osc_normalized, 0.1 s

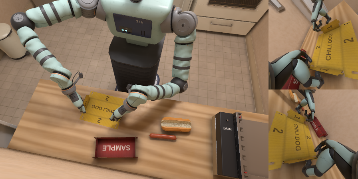R 501 -161 892, 1 1 -100, 72 69 2, 23, tips 19 17 88, 13 68 91, 5 37 63. L 497 44 891, 1 -1 -100, -75 66 -2, 23, tips 18 -16 89, 13 -68 91, 5 -37 62. Camera 704 181 1703, -41 -12 -90, -27 96 -1

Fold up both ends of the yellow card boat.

[0.004, 0.008, 0.007, 0.017, -0.011, -0.001, 0.35, 0.012, -0.012, 0.006, 0.000, 0.000, 0.000, 0.000, 0.000, 0.000, 0.005, -0.004, 0.008, -0.009, -0.012, 0.002, 0.34, -0.001, 0.012, 0.006, 0.000, 0.000, 0.000, 0.000, 0.000, 0.000]
